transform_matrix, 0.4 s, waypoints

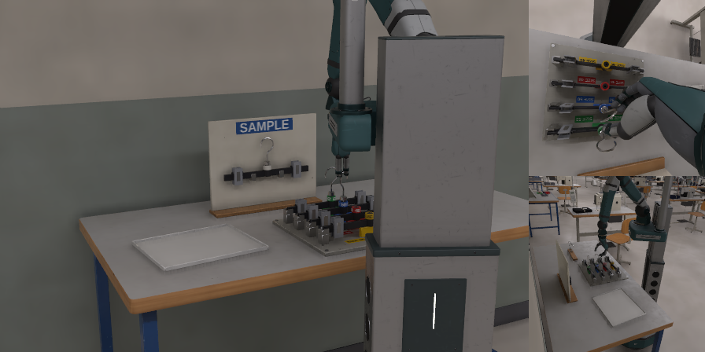R 389 130 187, 59 -14 -80, -78 19 -60, 35, tips 15 22 124, 21 72 125, 4 72 125. Base. Camera -1447 354 593, 97 1 -23, 0 -100 -1
matrix: -0.232 -0.776 0.587 0.389 -0.973 0.185 -0.139 0.130 -0.001 -0.603 -0.797 0.187; gripper: 0.035; thumb: 0.015 0.022 0.124; index: 0.021 0.072 0.125; middle: 0.004 0.072 0.125
base: 0.000 0.000 0.000

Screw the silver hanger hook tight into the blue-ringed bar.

matrix: 0.241 -0.777 0.582 0.392 -0.970 -0.194 0.144 0.124 0.001 -0.599 -0.800 0.169; thumb: 0.014 0.022 0.124; middle: 0.004 0.071 0.125
base: 0.000 0.000 0.001
